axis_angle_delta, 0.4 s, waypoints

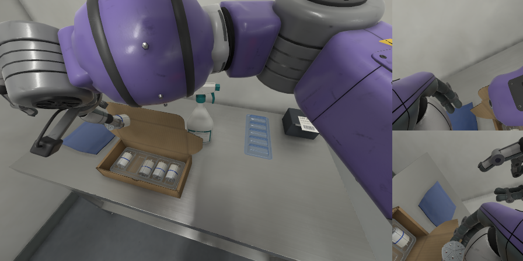R 441 214 243, 42 -23 -88, 42 91 -3, 29, tips 15 24 124, 24 68 125, 7 68 125, -10 43 55. L 430 321 320, 0 0 -100, -100 0 0, 59, tips 15 -9 124, 23 -83 125, 6 -84 125, -10 -40 66. Base. Head 0 47. Camera 172 0 497, 68 0 -73, 0 -100 0

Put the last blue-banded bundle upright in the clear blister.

right position: 0.2 0.6 -9.9; rotation: 0.06 -0.40 0.91 6.2; gripper: 1.5; thumb: 0.4 2.1 -0.6; index: -0.2 -1.3 -0.4; middle: 0.0 -0.8 -0.3; ring: 0.0 -0.1 0.1
left position: 0.0 0.0 0.0; thumb: 0.0 -0.1 0.0; index: 0.0 0.0 0.0; middle: 0.0 0.0 0.0; ring: 0.0 0.0 0.0
base: 0.0 0.0 0.0
